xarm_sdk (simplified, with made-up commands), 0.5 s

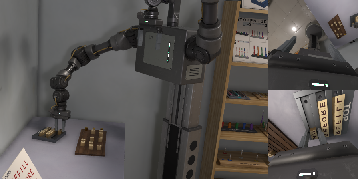R 424 -472 792, 0 0 -100, 59 -81 0, 31. L 299 104 1378, 0 0 -100, 0 -100 0, 110. Camera 1383 1297 1562, -63 -74 -24, -77 63 8
right.set_servo_cartesian([424.2, -471.6, 792.3, -179.9, -0.2, 36.3])
right.set_gripper_position(238)
left.set_servo_cartesian([299.2, 104.4, 1378.1, 180.0, 0.0, 0.0])
left.set_gripper_position(850)

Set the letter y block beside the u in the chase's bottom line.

right.set_servo_cartesian([361.2, -438.9, 829.4, -180.0, 0.0, 39.1])
left.set_servo_cartesian([298.9, 104.8, 1378.1, 179.9, 0.0, 0.2])
